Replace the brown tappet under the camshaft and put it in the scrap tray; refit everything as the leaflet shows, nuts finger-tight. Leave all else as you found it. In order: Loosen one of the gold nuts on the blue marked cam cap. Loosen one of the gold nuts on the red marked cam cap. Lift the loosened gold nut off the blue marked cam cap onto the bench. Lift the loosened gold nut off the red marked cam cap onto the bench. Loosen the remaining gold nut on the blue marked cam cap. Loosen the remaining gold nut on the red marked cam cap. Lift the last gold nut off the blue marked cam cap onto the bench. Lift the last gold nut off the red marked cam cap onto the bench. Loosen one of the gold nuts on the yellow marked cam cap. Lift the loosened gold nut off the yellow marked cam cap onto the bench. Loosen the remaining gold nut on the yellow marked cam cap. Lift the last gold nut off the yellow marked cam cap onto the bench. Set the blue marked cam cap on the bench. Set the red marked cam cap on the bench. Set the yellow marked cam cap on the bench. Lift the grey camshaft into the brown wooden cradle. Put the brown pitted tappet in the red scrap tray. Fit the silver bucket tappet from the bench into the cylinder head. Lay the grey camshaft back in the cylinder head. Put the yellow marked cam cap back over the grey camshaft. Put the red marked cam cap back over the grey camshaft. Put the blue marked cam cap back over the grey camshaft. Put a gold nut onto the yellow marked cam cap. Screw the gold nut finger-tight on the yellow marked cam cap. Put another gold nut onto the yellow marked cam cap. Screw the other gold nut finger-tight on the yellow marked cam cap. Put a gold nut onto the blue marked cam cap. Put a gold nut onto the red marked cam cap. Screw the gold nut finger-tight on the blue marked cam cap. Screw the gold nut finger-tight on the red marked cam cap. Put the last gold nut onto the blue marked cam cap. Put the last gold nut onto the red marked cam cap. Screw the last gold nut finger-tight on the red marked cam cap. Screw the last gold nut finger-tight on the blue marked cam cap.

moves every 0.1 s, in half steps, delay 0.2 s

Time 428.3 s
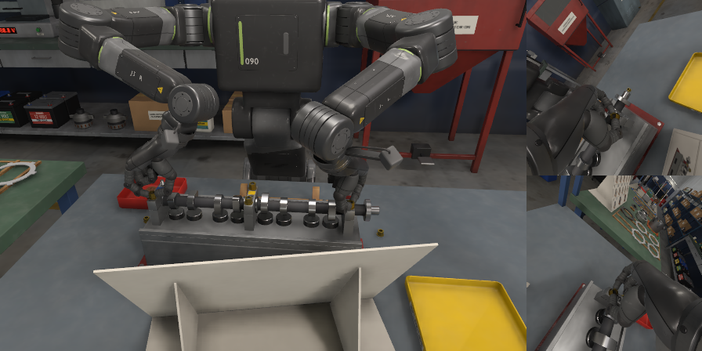C530 R445606411500600500400500504003t518533606i518558608m507545563r490542556l478542551e411532454 L542606399500600500446500416003t518467606i518442608m506455562r490457556l478458551e577537430

R498496502500380500500t499496500i499503500e435472553 L498498500500382500500i499497500
R498498502500378500500 L500500500500378500500i500497500
R500498500500378500500t499498499e422490575 L500498500500378500500i500497500m500501502r500501502l500501501e589502534
R500498500500378498500t500501500i500502500m500499505r500498503l501498502 L502498500500380502500m500501507r500502504l500501503
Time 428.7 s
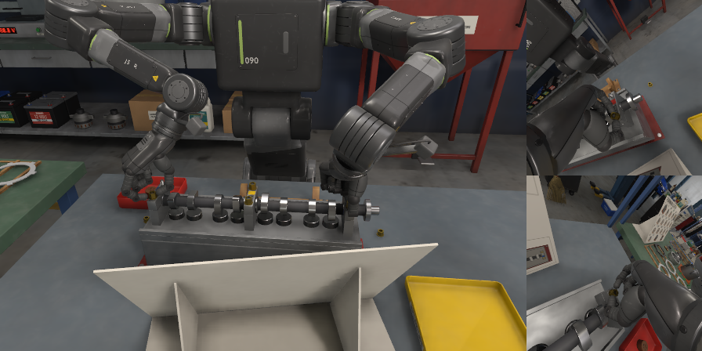C530 R444606410500600501418500443009t518529607i518562608m507545563r490542556l478542551e402527461 L541606398500600500508500400008t518470606i518439608m506455562r490457556l478458551e584540432

R502496500500382498500m500499506r500498506l500498505e438494575 L502496498498384502500m500501508r500501503l500502506e598490549
R500496500498388498500m500501507r500499505l500499504 L504496499498390502500m500501507r500501506
R502496500498406498500m500500506r500500503l500499503e477478539 L502496502500408502500m500500505r500501505l500501502
R500498498498430498500m500500505r500500502l500500502e495470519 L502498502500430502500m500500504l501500502
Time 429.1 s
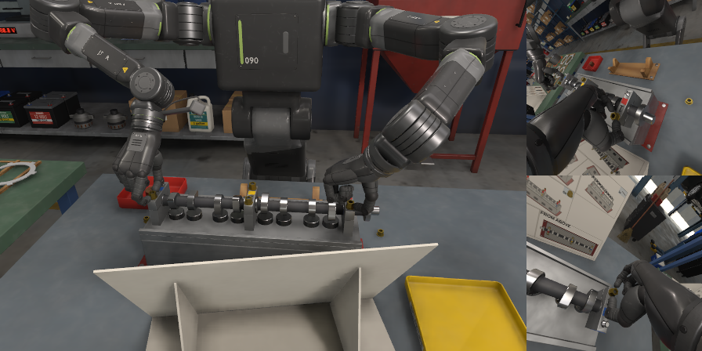C530 R444606410499600502486502401010t517529606i518564608m507544566r490540559l479540553e387526475 L541606398501600500579500438009t518470606i518436608m506456568r490459559l478460554e602540439

R502496498500446498500m500499504r500500502 L500498500498446500500r500500502
R500498498500450498500r500500502l500500502 L502498502498450500500r500500502e532480526
R500496500500450498500r500500502e504490499 L500498502498452500500r500500502l500500502
R500496500498450500500r500500502l501500502e491522505 L500498502500450500500
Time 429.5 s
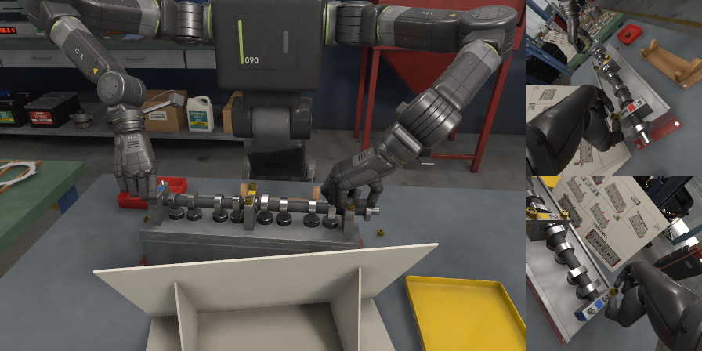C530 R444606410499600501538501408010t517529606i518564608m507544573r490540563l478539557e385521480 L542606397500600501599500487009t518470606i518436608m506456574r490460564l479461557e613537447

R500498500498448500500r500500502 L503500504500448500500
R500498502500448500500r500500502 L502496502500448500500
R500498502500448500500l500500501 L502496502498448500500e506462511
R502498502500446498500 L500498502500448500500
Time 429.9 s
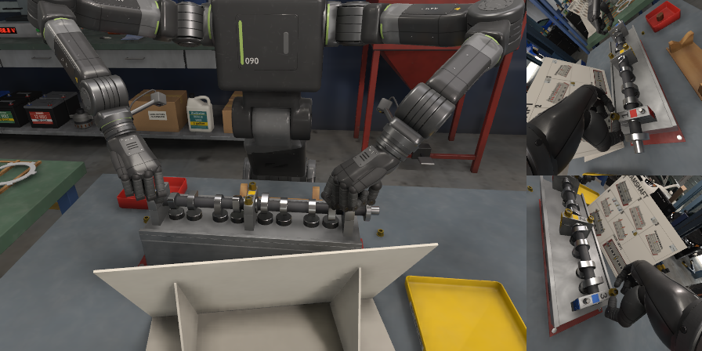C530 R444606409499600500567501426010t517529606i518564608m507543574r490540565l479539559e384523481 L542606397500600501598500522009t518470606i518436608m506456574r490460566l478461559e618533451

R502498502500444498500 L501498504500446500500
R503500504500444498500 L501500504500446500500e494468503
R502498502498444500500 L501496504500444500500e505498505
R502498502498444500500 L503498504500444500500e511526505
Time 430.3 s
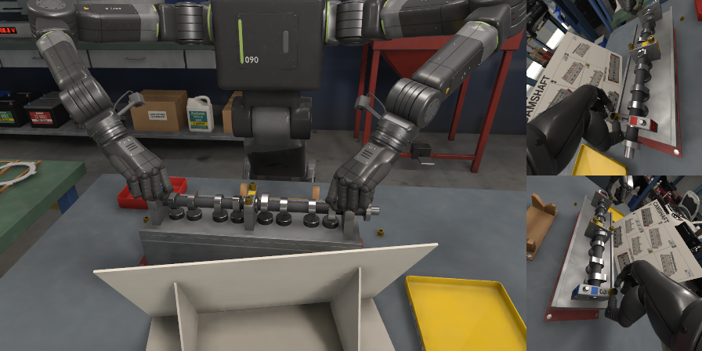C530 R445606409500600500587501450010t517529606i518564608m507543574r490540566l479539560e383532480 L542606397500600500586500550009t518470606i518436608m506456574r490460566l478461559e618525453

R504496501500432500500 L502498502500432500500e514550502
R504498501500420500500 L502498502500418500500e505566491
R502498502500406500500e559514433 L504496499498404500500
R503500504500394502500 L502496502498392500500
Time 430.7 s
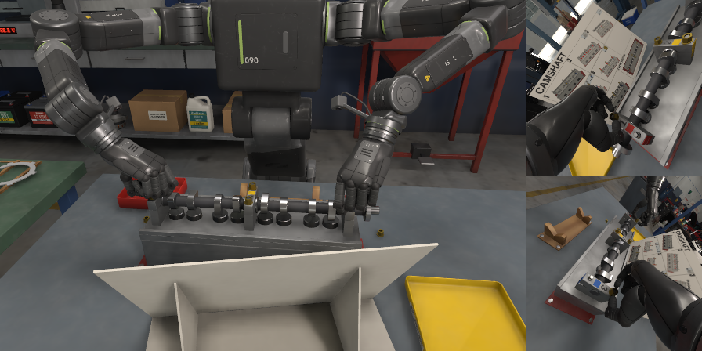C530 R445606409500600500600500494010t517529606i518564608m507543574r490540566l479539560e387537474 L542606398500600501556499583009t518470606i518436608m506456574r490460566l478461559e620528454

R503498504500384502500e585504428 L498496502498384498500
R501500506500380502500 L499500504500378498500
R499498504500378502500e587498442 L499498506500376498500e402512435
R501498506500378502500 L499498506500378498500
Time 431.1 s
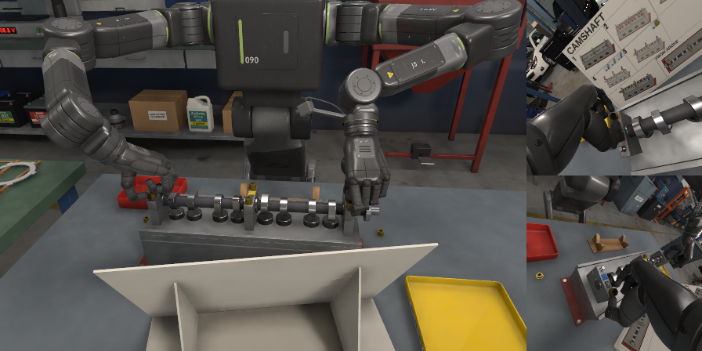C530 R446606410500600500580500559010t517529606i518564608m507543574r490540566l479539560e400540461 L543606398499600500489500599009t518470606i518436608m506456574r490460566l478461559e613535447

R501496506498376502500e566486465 L497498506502378498500e402506451
R499498506498376502500 L497500508504378499500e400476459
R497498505500392502500 L497496506502392498500e411456470
R496498503500432502500 L499494504500432498500
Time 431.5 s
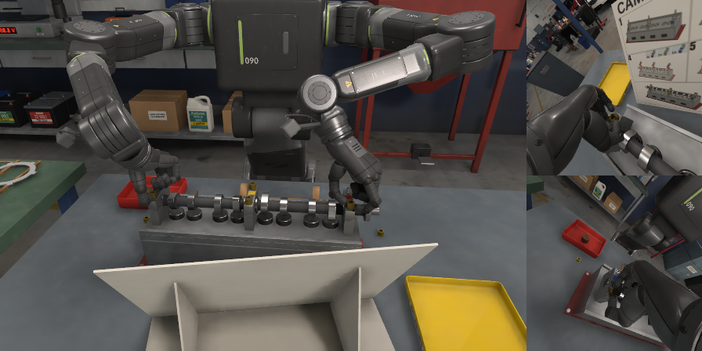C530 R446606410501600500510500599010t517529606i518564608m507543574r490540566l479539560e415539451 L543606398499600499419500559009t518470606i518436608m506456574r490460566l478461559e596538436

hold
L500496502502494500500
L500498502
hold
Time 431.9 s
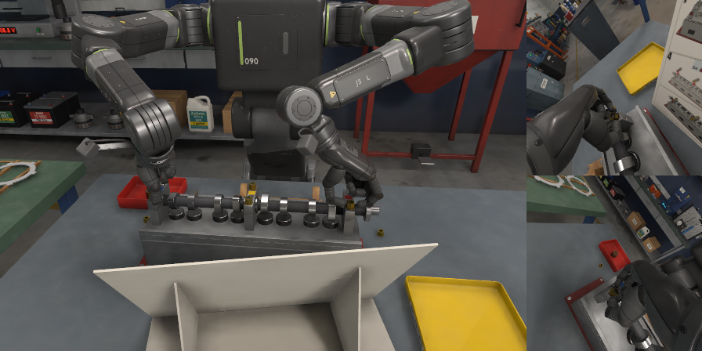C530 R445606411501600500460500592010t517529606i518564608m507543574r490540566l479539560e419537450 L542606399500600499401500512009t518470606i518436608m506456574r490460566l478461559e585533432

hold
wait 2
L501500504
hold
hold
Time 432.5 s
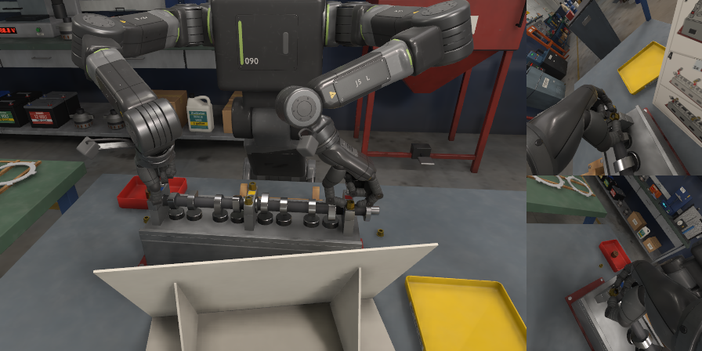C530 R445606411501600500461500592010t517529606i518564608m507543574r490540566l479539560e419537450 L542606399500600500401500512009t518470606i518436608m506456574r490460566l478461559e584533432

hold
Rt500504500i500496500 Lt499496500i500504500
Rt500505500i500495500 Lt499495500i500506500
Ri500495500
Ri501495500 Lt500499500i501506499
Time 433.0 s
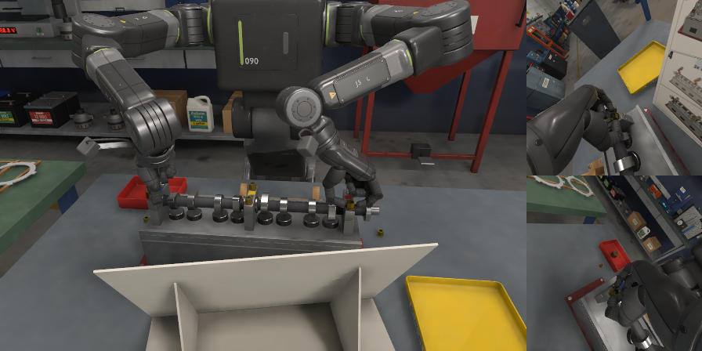C530 R445606411501600500461500592007t517531606i518563608m507543574r490540566l479539560e419537450 L543606399500600500401500512007t517469606i518437608m506456574r490460566l478461559e584533432

Rt501497500i501495500 Lt501503500i501506500
Rt500497500i500499500 Lt501500499i501503498
Rt501501499i501497498m500500499r500500499l500500499 Lt501496498i501504497m500500497r500500497l501500498
Rt501506497i501495496m500500497r500500497l500500497 Lt500492496i501506495
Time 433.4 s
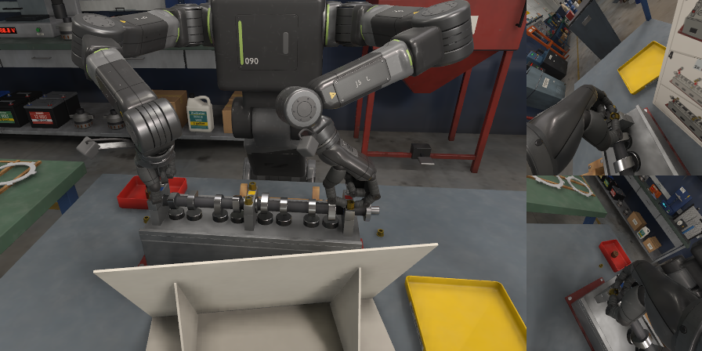C530 R445606411500600500461500592004t517532607i519558609m507543574r490540566l479539560e419537450 L543606399500600500401500511004t518468607i518442609m506456574r490460566l478461559e584533432

Rt501508496i501493495l501500497 Lm500500497r500500497l501500497
Ri501493496m500500497r500500497 Lt500492497i501508496m500500497r500500497
R500498502500508500500t500507498i501491496m500500497r500500497l501501498 L500496502500508500500m500500497r500500497l500500498
R500496502500530500500m500500497l501500498 L500496500500532500500m500500497r500500497l500500498e512486502
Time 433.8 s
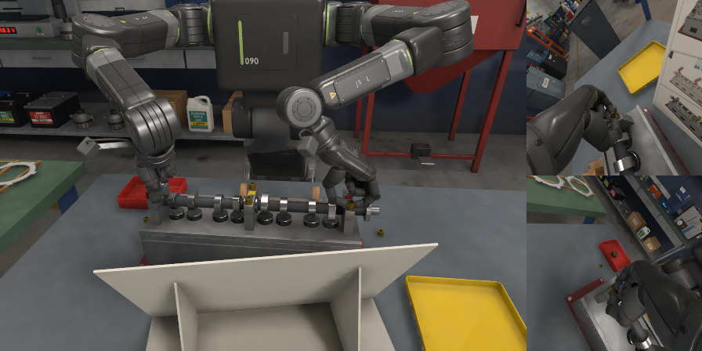C530 R445606411501600500461500592002t518534605i518558608m507544571r490540564l479539557e419537450 L543606399500600500401500512002t518466606i518442608m507456571r490460563l479461557e584533432

R500498500500558500500m500500497r500500497l500500498 L500498500500558500500m500500497r500500497l500499498
R502498500498588500500m500500497r500500497l500500498e481512509 L502498500498590500500e545474522
R502498500498610500500 L502498500500610502500m500500497r500499497l500499498
R502498498500622500500m500500497r500501497l500501498e444512530 L502498498500620500500e584476539
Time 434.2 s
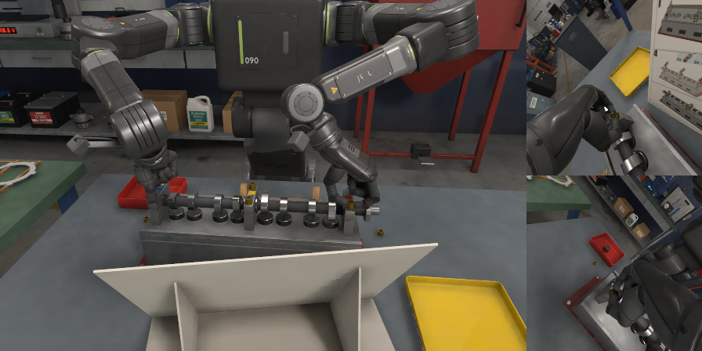C530 R445606411500600500486500599002t518534606i518558608m507544568r490540560l479540555e418538450 L543606399500600500407500537002t517466606i518442608m507456567r490460560l479460554e587531433

R500500498500622498500 L500498498500620500500m500500497l500499498
R500500498500620498500e421500553 L500498498500620500500e595490558
R498498498500620500500m500501498r499501499l500501499 L498498498500620500500m500499498r499499499
R498498498500620500500 L498498500500620500500e577492560
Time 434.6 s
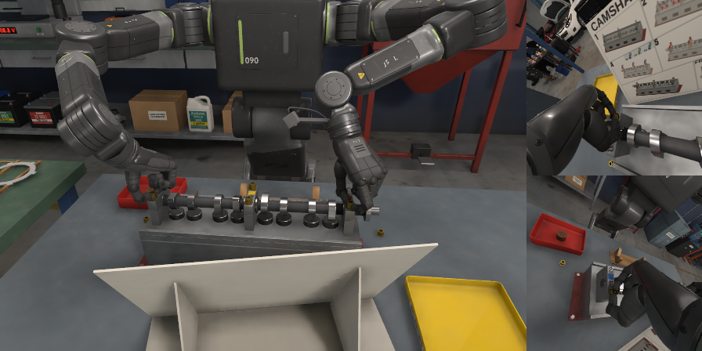C530 R446606410500600499563501578002t518534606i518558608m507544565r491541557l479541552e408540455 L543606398500600500464500593002t517466606i518442608m507456564r490459557l479459552e602527440

R496498499500612498500 L498498500500614502500e553480549
R496498499498588498500t500507496r500501499l500501499 L498498500500590502500r500499499
R496498501498566498500 L496498503500566502500e504474512
R498498500498554500500 L496498503500552502500
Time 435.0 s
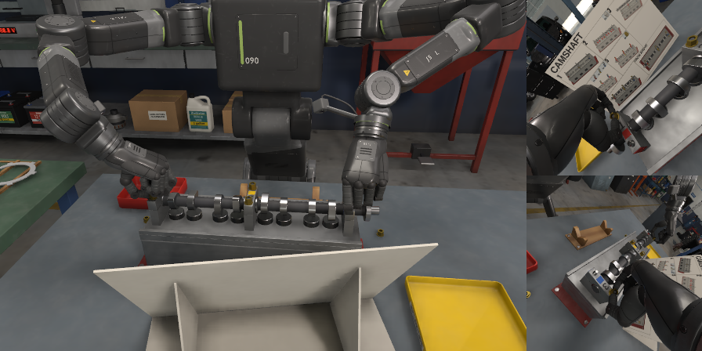C530 R445606409500600501599500511002t518534606i518558608m507545563r490542557l478542552e392539468 L543606398500600501541499591002t517466606i518442608m507455563r490458557l478459552e616525451

R498498500498552500500e478478529 L498498502500550500500
R496498501498550500500 L498498502500550500500e500500500
R496498503500550500500 L498498502500550500500
R496498503500552502500 L498498502500552500500
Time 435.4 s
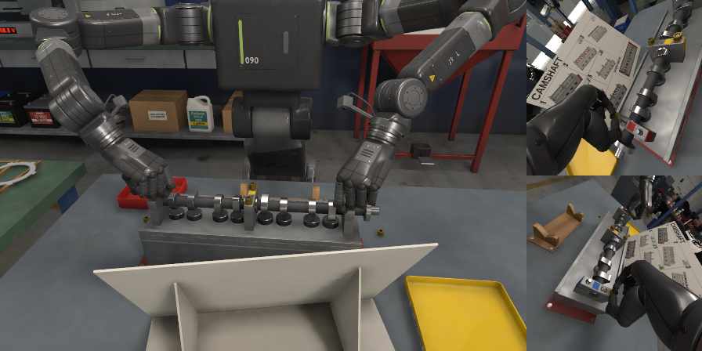C530 R445606409500600500596500473002t518534606i518557608m507545563r490542556l478542551e385536476 L543606398500600500571500570002t517466606i518442608m507455563r490458556l478459551e616520453

R496498503500552502500e496460515 L498498502500554500500
R496498503500552500500 L498498502500554500500
R496498503500552500500 L498498502498554500500
R496500503500552500500e512452498 L498498502498556500500
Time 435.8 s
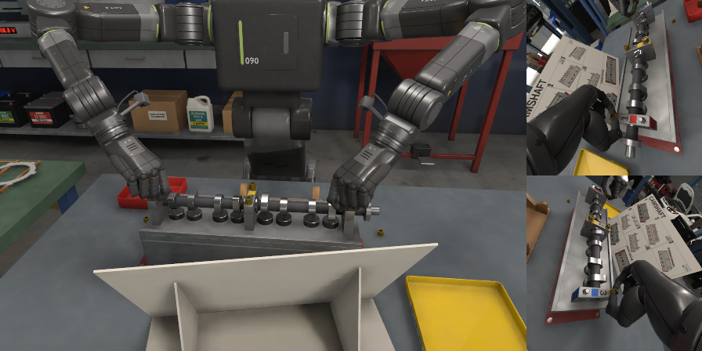C530 R445606409500600500581501441002t518534606i518557608m507545563r490542556l478542551e383530481 L542606398500600501591500541002t517466606i518442608m507455563r490458556l478459551e618527453

R497500505500552500500e508472499 L496498503500554500500
R499500504502554500500e495506505 L496498503500554500500
R499500504502560500500e487538506 L496498503500560500500
R499500506500572502500e488562500 L497498505500572500500
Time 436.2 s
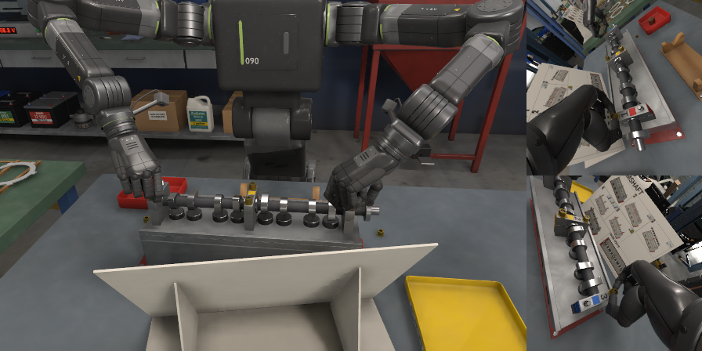C530 R444606409500600500555500416002t518534606i518557608m507545563r490542556l478542551e384522481 L542606398500600501600500505002t517466606i518442608m507455563r490458556l478459551e617534450

R499500504500586502500e496568486 L497498505500584500500
R497500505500600500500 L497498505498598500500e424514450
R499500506500614500500 L499498504498612500500
R499500506500620500500 L499498506500620498500e396506448
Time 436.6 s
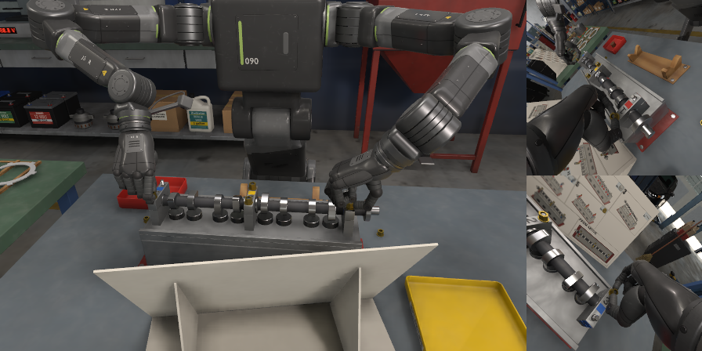C530 R444606410500600501507501400002t518534606i518557608m507545563r490542556l478542551e382532481 L542606398500600500590500455002t517466606i518443608m507455563r490458556l478459551e609538443

R501500506500622500500 L499498506500622498500
R501500506502624500500e582508418 L499498506500622498500e405494467
R501498506502624502500 L501498506500622498500
R503500506502624502500e584508434 L501498506498624498500
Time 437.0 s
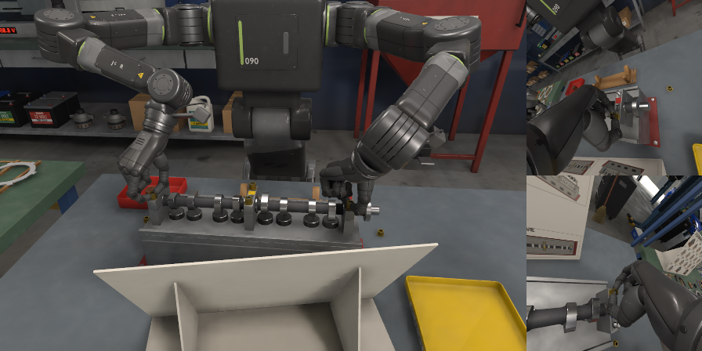C530 R444606410501600500433500426002t518534606i518557608m507545563r490542556l478542551e392536468 L541606398499600500530500405002t517466606i518443608m507455563r490458556l478459551e591540434

R503500506502622500500e581484444 L503498506498624498500e454480490
R503498504502594500500t499506497i502491495r500501500e565468461 L501498504497594496500
R501498504502548500500 L500498502499548496500
R500498502502516500500
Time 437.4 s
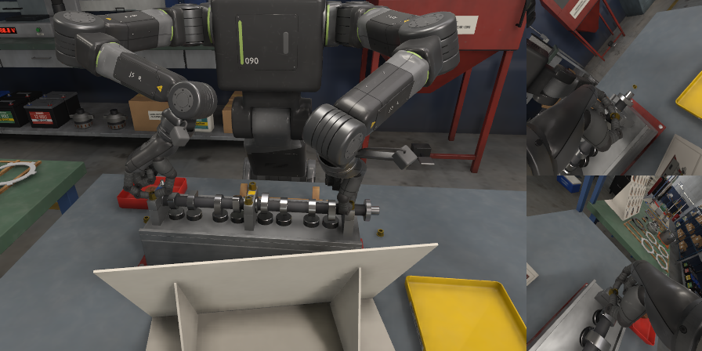C530 R444606411500600499400500499002t518534606i518557608m507545563r490542556l478542551e408536456 L542606399499600500450500413002t518466606i518443608m507455563r490458556l478459551e578538430

hold
hold
R500498502500496498500t500504498i501494496 L500498502498498500500t501495497i501505497
R500498502500490498500t500501499i500498499 L500498502498492500500t500498499i500502499
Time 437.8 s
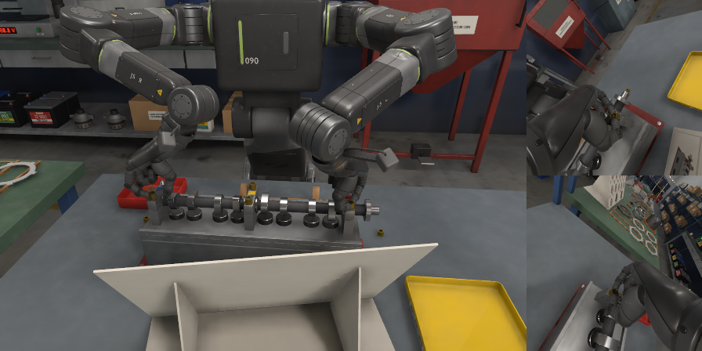C530 R445606411500600500401500512002t517534606i519557609m507545563r490543556l478542551e412533453 L542606399500600501440501420002t518466606i518443608m507455563r490458556l478459551e576536430

R498498502500472500500t500499500i500501500 L500498500498472500500t500501500i500499500
R498498502500450500500t500498500i500501500 L498498500500448500500t500502500i500499500
R496498503500418500500t500497500i500502500e461476528 L498498500500418500500t500503500i500498500e519516503
R496498501500396498500t500497500i500503500 L498498500500396500500t500503500i500498499
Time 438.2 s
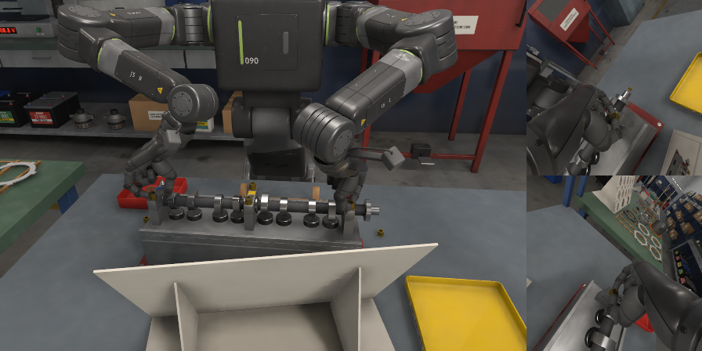C530 R445606411500600500400500499003t517533606i519558609m507545563r490543556l478542551e411533454 L542606399500600500450500413003t518467606i518442608m507455563r490458556l478459551e577537430

R498498500500382500500t500495501i500504500e433474554 L500496500498382500500t500504500i499496499e558512512
R498498500500380500500t499496500 L500498500500380500500t500502500i499496499
R500498500500376500500m500500501e424488575 L502498500500378500500i499496500m500501503r500501502l500501502e589498534
R500498500500376498500t500502499i499502499m500499505r500500503l500500503 L502498500500376502500t500499500i500498500m500501507r500503503l500501504
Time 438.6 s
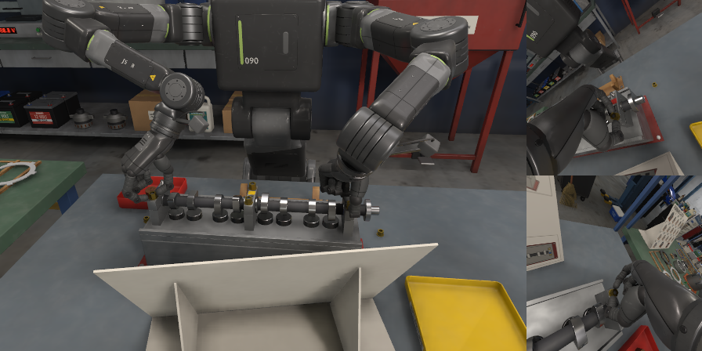C530 R444606410500600501424500435010t517528607i519562609m507545563r490543556l478542551e401528461 L541606398501600500519500402009t518471606i518438607m507455563r490458556l478459551e584540432

R502496500500380498500m500500506r500498506l500499504e436494577 L502496498498380502500m500501509r500502506l500501503e600492549
R500498500500384498500t501503500m500500506r500498504l501497506e456482563 L502498500498384502500l501501505
R500496500498406498500m500500506r500498506l500498503e479472539 L502498500498406502500m500500505r500500503
R500496498497430496500m499499505r500499505l500499502 L502496502498430502500r500500502l501501504
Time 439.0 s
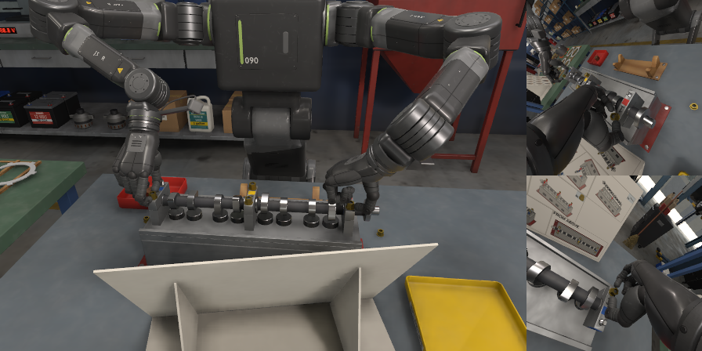C530 R444606410499600502487502401010t517528606i518564608m507544567r490543559l478542553e387527476 L541606398501600500579500439010t518471606i518435607m507456569r490460559l478460554e602539439

R502496498500444498500l500500502 L502498502500446500500r500500502l500500502
R500498498500448498500 L502498500500448500500r500500502e530482524
R500496498498448500500m500500501e498498502 L502498502500448500500r500500502l500500501
R500496500498448500500l501500501 L500498502498448500500r500500502
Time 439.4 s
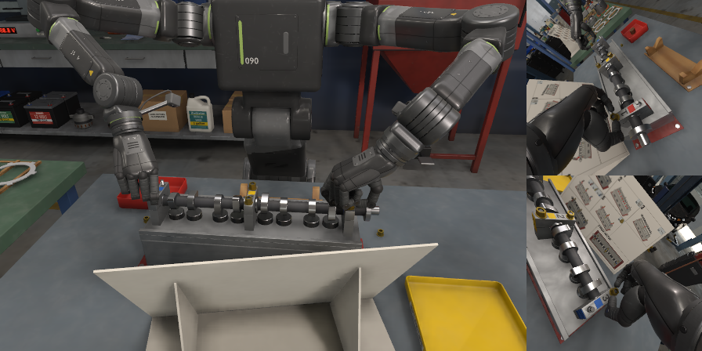C530 R444606410499600501545501411009t518530607i518564608m506543573r490540565l478540557e385522481 L542606398500600501600500494009t518470606i518435607m507457574r490460564l479461559e614537447

R500498502500446500500 L501498504498448500500
R500498502500446498500 L501498504498446500500e508464513
R502498502500446498500l500499501 L502498502500446500500
R502498502500446500500 L500498502500446500500
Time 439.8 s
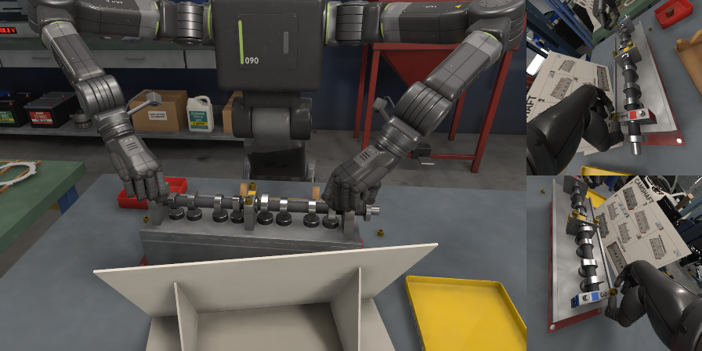C530 R444606409499600501573501432009t518530606i518565608m506543574r490540566l479540559e384524481 L542606398500600500596500529009t518470606i518435607m507457574r490460566l479461560e618533452

R502498502500444500500 L500498502500446500500e492458503
R502498502498444498500 L501496504500446500500e499478504
R502498502498444498500 L503498504500446500500e509512505
R502498502500442500500 L503498504500440500500e517536506
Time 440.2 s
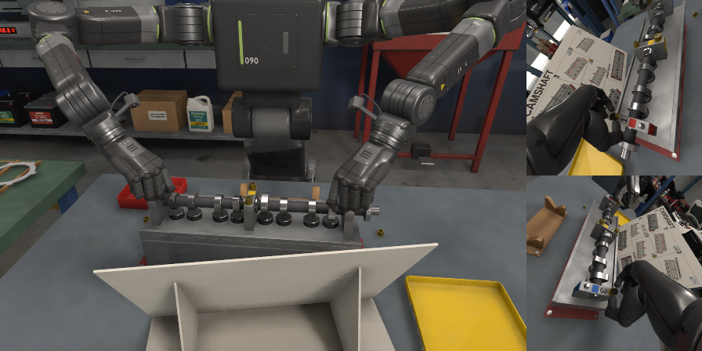C530 R445606409499600501593501463009t518530606i518565608m506543574r490540566l479539560e384533479 L542607398500600500579500562009t518470606i518435607m507457574r490460566l479461560e618524453

R502500502500428502500 L502498502500428500500e512558498
R503500504500416502500 L502498500498414500500e500564486
R503498504500400500500 L502498500498400500500
R503498504500390500500e577512427 L500496502498388500500
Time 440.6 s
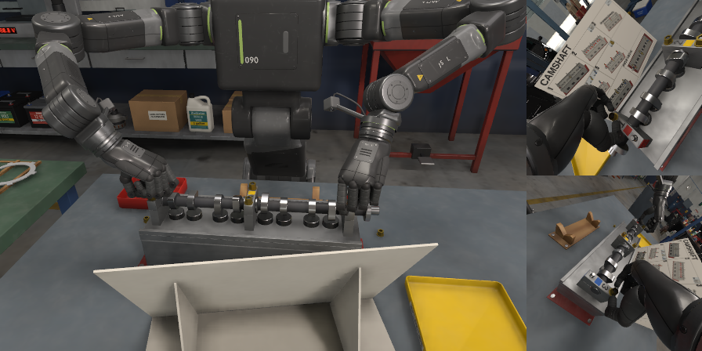C530 R445606409499600500600501507009t518530606i518565608m506543574r490540566l479539560e388538473 L542606398500600501545499589009t518470606i518435607m507457574r490460566l479461560e620529454

R503498504500382500500 L501496504500382500500
R501498504500380502500e590498433 L499498506500378498500e408508436
R501500506500378502500 L499500506502376498500e396506436
R499498504498378502500 L497498506500378498500
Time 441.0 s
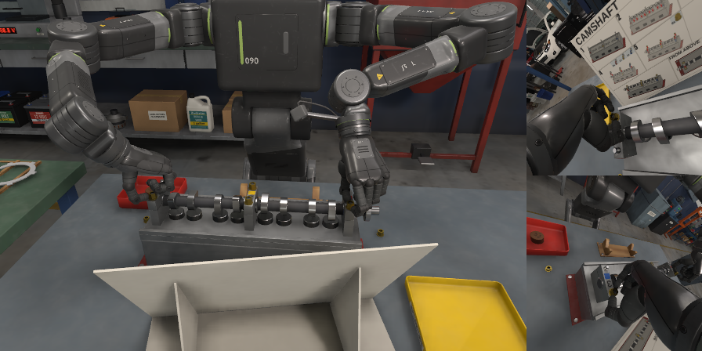C530 R445606410501600499568500573009t518530606i518565608m506543574r490540566l479539560e402541460 L543606398499600500471499596009t518470606i518435607m507457574r490460566l479461560e612536446

R499498506498378502500 L497496506502378498500e407506456
R497498506499378504500e542484480 L497500508504380497500e408480462
R499496504499408504500 L497496505502408498500e426464476
R498496502500452502500 L499494504500452498500
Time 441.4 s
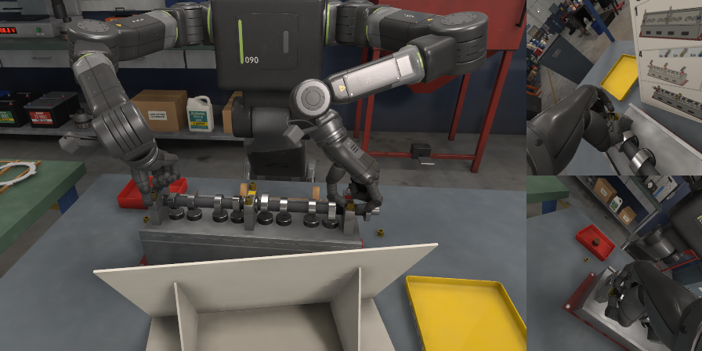C530 R446606411502600500491500600009t518530606i518565608m506543574r490540566l479539560e416539451 L543607399499600500409499542009t518470606i518435607m507457574r490460566l479461560e594538435

R498498502500486502500
L500498502502498500500
hold
hold
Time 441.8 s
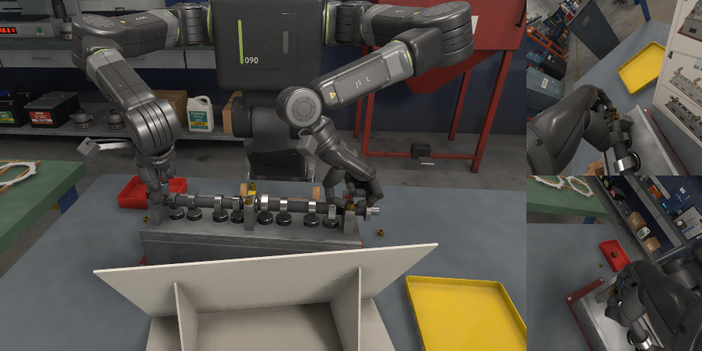C530 R445606411500600500460500592009t518530606i518565608m506543574r490540566l479539560e419537450 L543606399500600499401500512009t518470606i518435607m507457574r490460566l479461560e585534432

Rt500503500i500497500 Lt500497500i500503500
Rt500505500i501495500 Lt500495500i500505500
R500498502
Rt500502500i501495500 Li501505500
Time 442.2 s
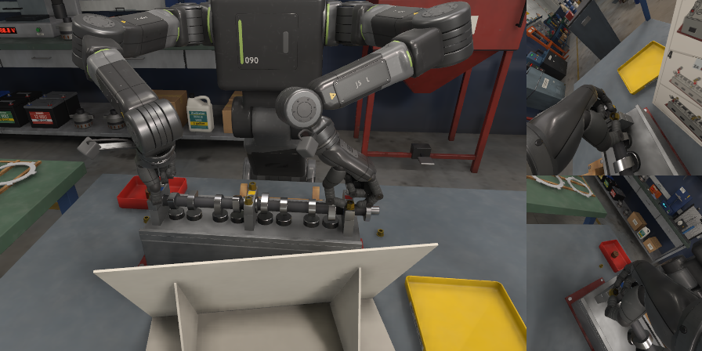C530 R445606411500600500461500592007t518531607i518564608m506543574r490540566l479539560e419537450 L543606399500600500401500512008t518469606i518437608m507457574r490460566l479461560e584534432

Rt500497500i500495500 Lt500503500i501505500
Ri500495500 Li500502500
Rt500502498i500497498 Lt501495497i501506497m500500499r500499499l500500499
Rt501511495i502491494m500500497r500500497l500501498 Lt501487493i502511492m500500497r500500497l501500497
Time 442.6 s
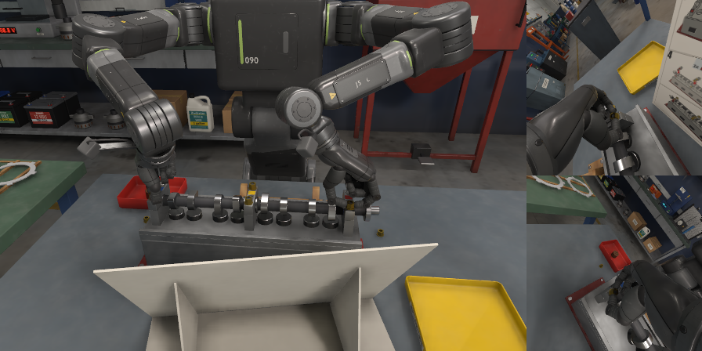C530 R445606411500600500461500592004t517532607i518558608m506543574r490540566l479539560e419537450 L543606399500600500401500512004t518468607i519442608m507457574r490460566l479461560e584534432

Rt502518491i503486490l501500497 Lt502482490i503515489
Rt502517491i503484489m500500497r500500497 Lt502484492m500500497r500500497
R500498500500506500500t502518491i503482489m500500497r500500497l501501498 L500498502498506500500t502483491i504517490m500500497r500500497l501500497
R500498500500528500500i503482488m500500497r500500497l501501498 L500498500498528500500t502483491i503517489m500500497
